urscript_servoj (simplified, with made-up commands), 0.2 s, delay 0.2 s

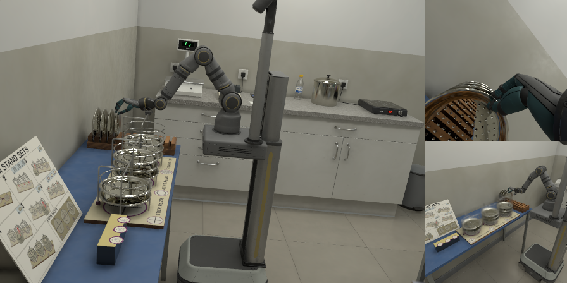R joints -8 29 -4 121 5 -50 -1, 608 34 1002, 69 -1 -72, 72 0 69, 0, tips 13 33 105, 18 44 106, 3 45 105. Torso joints 583. Base. Camera 240 2097 1511, -5 -96 -29, -99 2 10
servoj([-0.1310, 0.5092, -0.0724, 2.1042, 0.0830, -0.8762, -0.0127])
rq_move(255)
set_thumb([0.013, 0.033, 0.105])
set_index([0.018, 0.044, 0.106])
set_middle([0.003, 0.045, 0.105])
set_torso([0.583])
set_base([0.000, 0.000, 0.0000])

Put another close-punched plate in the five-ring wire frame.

servoj([-0.1359, 0.3842, -0.0770, 2.1159, 0.0890, -0.7636, -0.0307])
set_thumb([0.015, 0.051, 0.097])
set_index([0.017, 0.032, 0.100])
set_middle([0.004, 0.041, 0.103])
